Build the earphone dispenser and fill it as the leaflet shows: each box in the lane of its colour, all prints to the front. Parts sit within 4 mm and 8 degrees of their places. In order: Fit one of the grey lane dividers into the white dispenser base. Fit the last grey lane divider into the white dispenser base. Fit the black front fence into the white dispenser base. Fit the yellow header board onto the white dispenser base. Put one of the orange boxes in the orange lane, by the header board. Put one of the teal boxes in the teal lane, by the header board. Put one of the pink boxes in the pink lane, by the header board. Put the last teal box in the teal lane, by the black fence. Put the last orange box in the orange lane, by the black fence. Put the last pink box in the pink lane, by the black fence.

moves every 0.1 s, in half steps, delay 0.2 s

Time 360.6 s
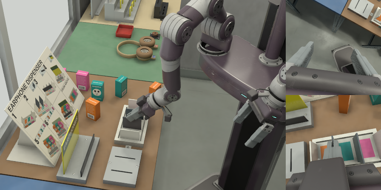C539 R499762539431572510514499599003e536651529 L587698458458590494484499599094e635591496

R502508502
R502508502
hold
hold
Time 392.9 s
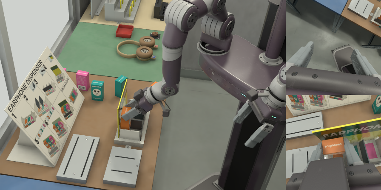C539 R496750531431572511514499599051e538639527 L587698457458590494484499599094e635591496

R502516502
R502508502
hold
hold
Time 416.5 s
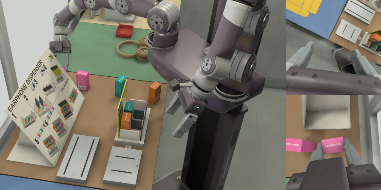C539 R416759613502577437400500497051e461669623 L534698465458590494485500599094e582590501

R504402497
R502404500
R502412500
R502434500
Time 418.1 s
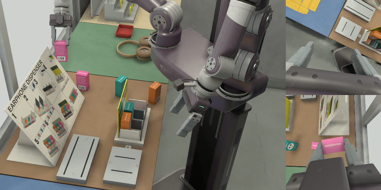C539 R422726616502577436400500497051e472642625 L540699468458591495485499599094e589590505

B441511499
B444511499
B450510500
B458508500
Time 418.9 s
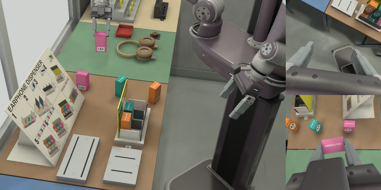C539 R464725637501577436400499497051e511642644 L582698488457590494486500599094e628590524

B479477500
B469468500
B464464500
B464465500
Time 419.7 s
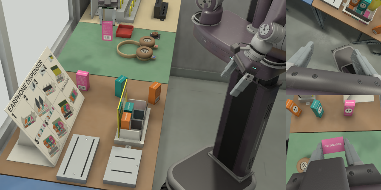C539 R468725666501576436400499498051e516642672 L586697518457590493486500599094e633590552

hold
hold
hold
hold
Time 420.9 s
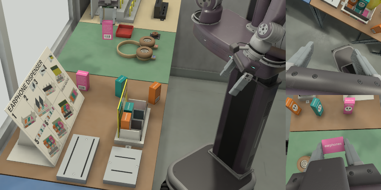C539 R469725666500577436400500499051e517640674 L586698518458590494486500599094e633590555

R562500429500536500500
R564500429500538500500
R560502428500538500500
R555504426500538500500
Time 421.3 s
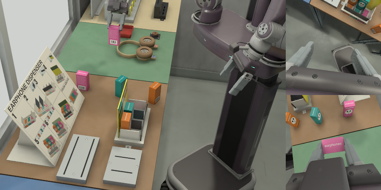C539 R479726653485577438403499522051e524626669 L586698518458590494486500599094e633590555

R547502426500536500500
R542502421500536498500
R536502420498538498500
R532502421498538500500
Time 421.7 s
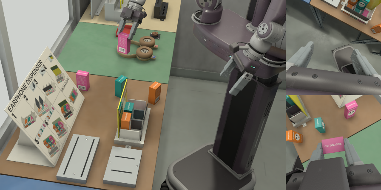C539 R490727638468577445413499549051e532617659 L586698518458590494485500599094e633590555

R527502419498538500500
R526502420498538500500
R525502418500540500500
R523502418500540500500
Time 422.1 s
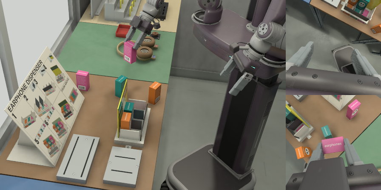C539 R498728620454578457431499572051e538615644 L586698518458590494485500599094e633590555

R521502419498538500500
R515500418498538500500
R510502415498538500500
R506502411498538498500
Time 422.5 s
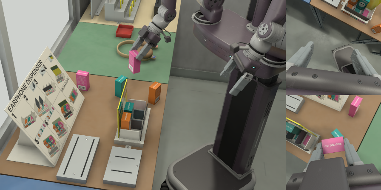C539 R503729603444578472455499589051e547616623 L586698518458590494486500599094e633590555

R499502411498538498500
R497502409498538500500
R495502409498538500500
R496506413498538498500
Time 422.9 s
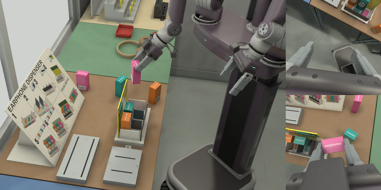C539 R504730584438578490482499598051e552617603 L586698518458590494486500599094e633590555

R499524431500530498500
R501540453500520498500
R500544480498510500500
R500538498
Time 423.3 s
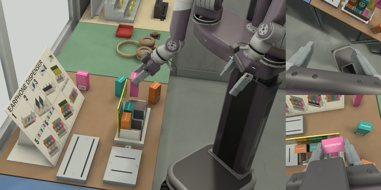C539 R504733565438578507509498600051e553623585 L586698518458590494486500599094e633590555

R499522506
hold
hold
hold
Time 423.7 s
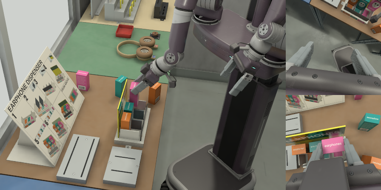C539 R503741562438578509513499599051e551631579 L586698518458590494486499599094e634590555

R493502505500502500500
R485508509
R487518507
R495526505
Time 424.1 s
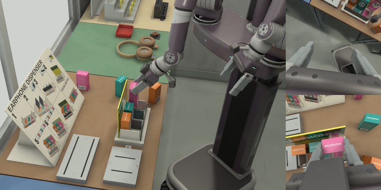C539 R503741562438578509514499599051e551631579 L586698518458590494486499599094e633590555

R498534502
R500542502
R500540502
R502534502
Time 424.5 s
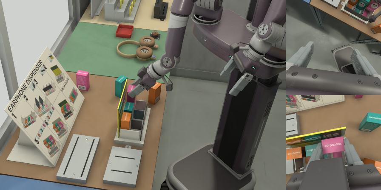C539 R501747563438578510514499599051e548637578 L586698518458590494486499599094e633590555

R502524502
R502516502
R500508502
hold
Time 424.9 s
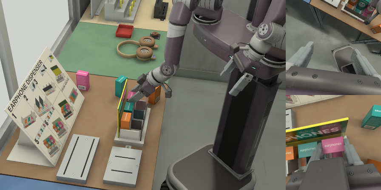C539 R501755563438578510514499599051e547644576 L586698518458590494486499599094e633590555

hold
hold
R500500502500500500505
hold
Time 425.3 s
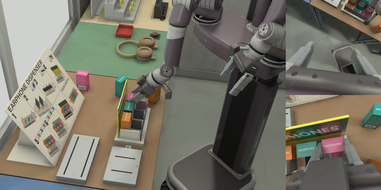C539 R501756563438578510514499599051e547645576 L586698518458590494486499599094e633590555

hold
hold
R506490501
R518476501
R526462499
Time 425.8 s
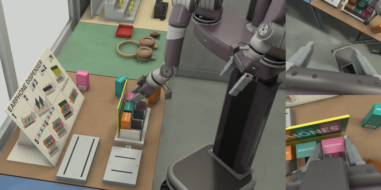C539 R501757563438578510514499599056e547645576 L586698518458590494486499599094e633590555

R532454498
R527452501500494500500
R513456506500482500500
R499466514500470502500
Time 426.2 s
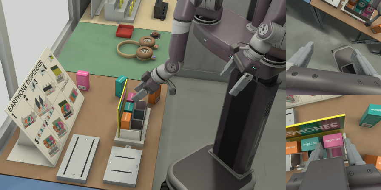C539 R506750562438578509514499599056e551638576 L586698518458590494486499599094e633590555

R488476521500464502500
R482482522500462502500
R481482520500462502500
R483482519500462502500
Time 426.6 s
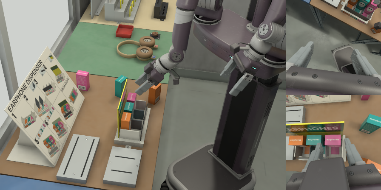C539 R506742564437577497494499600056e552630583 L586698518458590495486499599094e633590555

R483484519500464500500
R483484519498462500500
R483484519498462502500
R485484519498462502500
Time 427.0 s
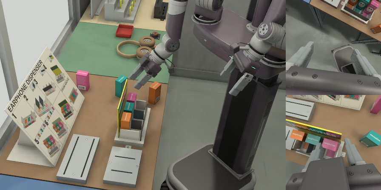C539 R502739568440577479466499594056e548627594 L586698518458590494486499599094e633590555

R485486519500462502500
R485490519500462502500
R485492519498462500500
R486494521498460500500
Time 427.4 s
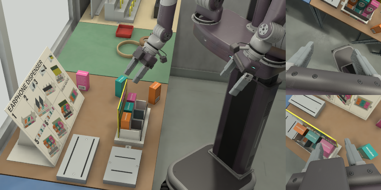C539 R498736572448576462441499580056e543624606 L586698518458590494486499599094e633590555

R486496521500460502500
R488498521500462502500
R488498521498462500500
R488498521498460500500
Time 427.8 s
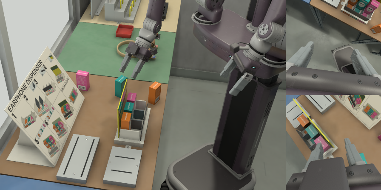C539 R495735576461576448420500560056e535624615 L586698518458590494486499599094e633590555

R488500521498460500500
R490500522500460500500
R490498522500462500500
R490498522498462500500
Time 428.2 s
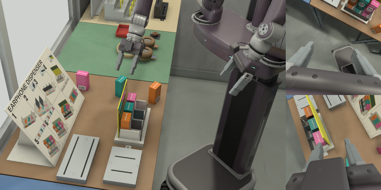C539 R492735581477575437406500534056e526625623 L586698518458590494486499599094e633590555

R490498524498462500500
R490500524500462500500
R490502524500462500500
R490504524500462500500
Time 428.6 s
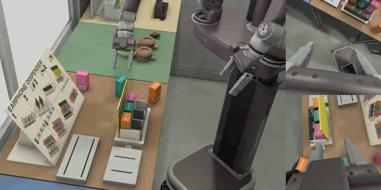C539 R489734586496574433400500506056e519628629 L586698518458590494486499599094e633590555

R488506525498462500500
R490508524498462500500
R491512526500462500500
R489514529500462500500
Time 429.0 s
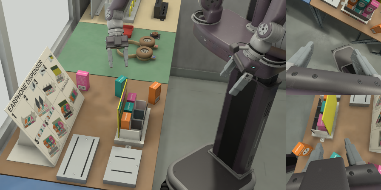C539 R486736591516573434403500477056e513634632 L586698518458590494486499599094e633590555

R489516527500462500500
R489516527500462500500
R489516527500462500500
R489516527498462500500
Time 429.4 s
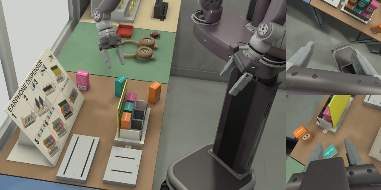C539 R483739597535573441413501450056e507643633 L586698518458590494486499599094e633590555

R489516527498464500500
R491518526500464500500
R492520524500464498500
R499524516500472500500
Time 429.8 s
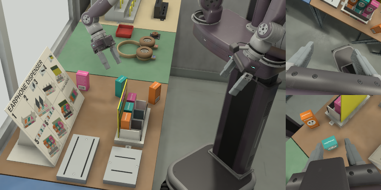C539 R480743603551572453431500427056e503656633 L586698518458590494486499599094e634590555

R511530502500486500500
R515524493500494500500
R511510496
hold
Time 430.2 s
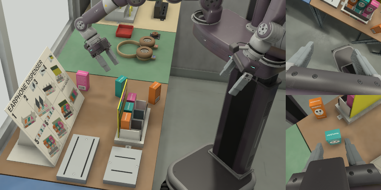C539 R479749607560571464447501415056e501668632 L585698518458590494486500599094e634590555

R502498500
hold
R507506495500500500516
R520520488
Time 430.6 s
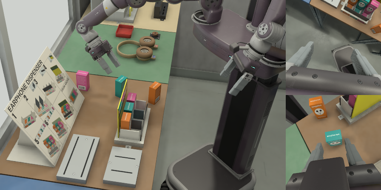C539 R480750606560571464448501414056e501668631 L586698518458590494486500599094e634590555

R529532482
R533538482
R531536482498500502500
R526532485
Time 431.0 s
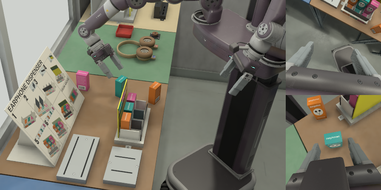C539 R484755604560571464448501414072e502669630 L586698518458590494486500599094e634590555

R517522491
hold
hold
hold
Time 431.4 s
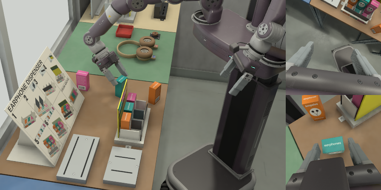C539 R489762601560571464448500414072e502671628 L586698518458590494486499599094e634590555

hold
hold
hold
R504498499
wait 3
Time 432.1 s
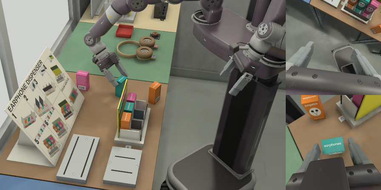C539 R489762601560572464448500414072e502671628 L586698518458590494486499599094e634590555

R502498500500500500497
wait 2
R502498502500500500497
hold
R502498500500500500497
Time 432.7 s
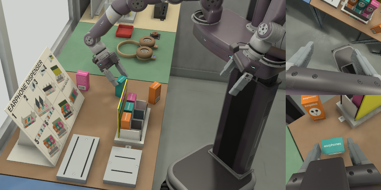C539 R489762601560571464448500414069e502671627 L586698518458590494486499599094e634590555

hold
R502498500500500500497
hold
R502496502500500500497
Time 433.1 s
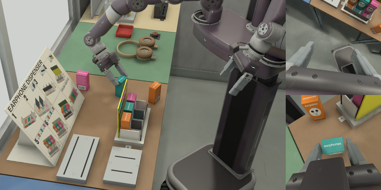C539 R489762601560571464448500414063e502671627 L586698518458590494486499599094e634590555

hold
R502498500500500500497
hold
R502498500500500502497
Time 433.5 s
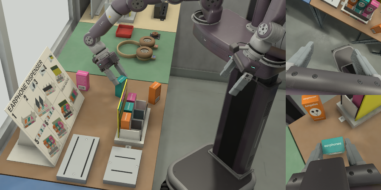C539 R489762601560571464448500414057e502671628 L586698518458590494486499599094e634590555

hold
R502498500500500500497
hold
hold
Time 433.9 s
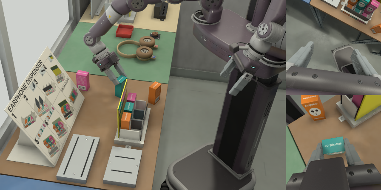C539 R489762601560572464448500415052e502671627 L586698518458590494486499599094e634590555

R502488500
R504470499
R509452496500508500500
R520442488500520500500
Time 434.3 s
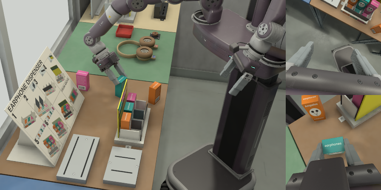C539 R489761601560571464448500415051e502670627 L586698518458590494486499599094e634590555

R529440482500530500500
R533442480500534500500
R533446480500536500500
R533448480500538500500
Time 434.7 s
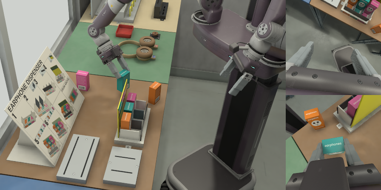C539 R492750598554572456437500422051e504655629 L586698518458590494486500599094e634590555

R533448480500538498500
R533448480498538498500
R533450480498538500500
R531450480500538500500
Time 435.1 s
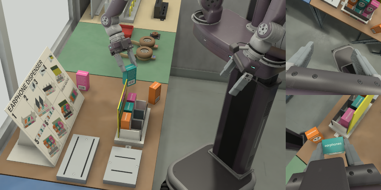C539 R499739594540572443418500443051e511637630 L586698518458590494486499599094e633590555

R529454480500536498500
R526460479498536498500
R524468477498536500500
R520476476500536500500
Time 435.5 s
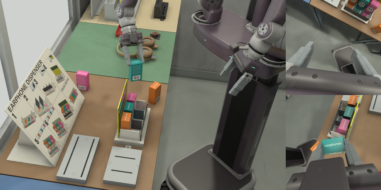C539 R505729589522572434405500468051e521624631 L586698518458590494486499599094e633590555

R516484475500536500500
R511492473500536500500
R509496472498536500500
R509498474498538500500
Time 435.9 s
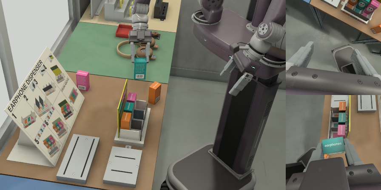C539 R509724584502572431400499496051e530616628 L586698518458590494486500599094e633590555

R509498474500538500500
R509498474500538500500
R510498476500536500500
R510498478500536500500
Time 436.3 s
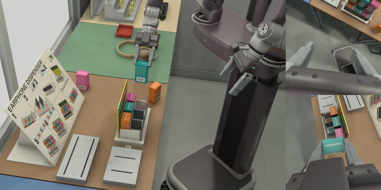C539 R511724578483572433403499524051e538615623 L586698518458590494486500599094e633590555

R510496476498538500500
R508496476498538500500
R508498476500538500500
R508500476500538498500
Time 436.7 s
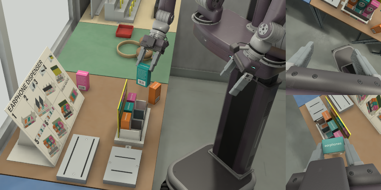C539 R513724572465572440413499550051e547614616 L586698518458590494486500599094e633590555

R506500477500538498500
R503502475498538500500
R501504473498538500500
R497506472500538500500
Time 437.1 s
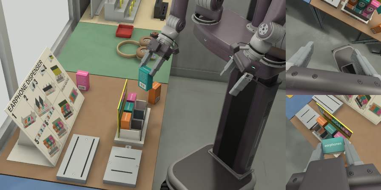C539 R514724567450572453431499572051e555615608 L586698518458590494486500599094e633590555

R494508471500538500500
R492508471500538500500
R490508469500538500500
R492510469500538500500
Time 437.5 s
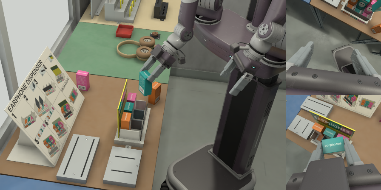C539 R514726560438572468454499589051e560617597 L586698518458590494486500599094e633590555

R492510471500536500500
R492510471498536500500
R492510471498538498500
R494508471500538498500
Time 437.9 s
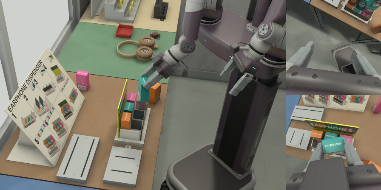C539 R512728553432572487480498598051e561622585 L586698518458590494486500599094e633590555

R497520474500532500500
R499538482500524500500
R499546492498514500500
R500544498
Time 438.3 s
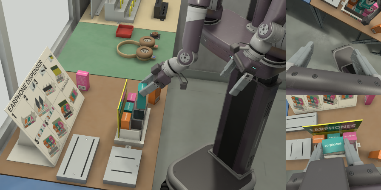C539 R511731546431572506507499600051e561629575 L586698518458590494486499599094e633590555

R501530504
R501512504
hold
hold
